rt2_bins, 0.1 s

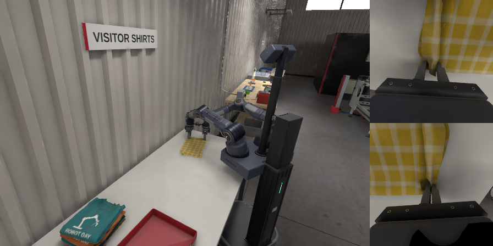R 564 49 19, -1 0 -100, 76 -65 -1, 3. L 672 154 14, 0 0 -100, -67 74 0, 26. Base. Camera -775 1093 889, 79 -48 -39, -51 -86 4

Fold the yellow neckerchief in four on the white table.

0 128 128 128 128 128 128 242 127 129 128 128 128 128 219 128 128 128
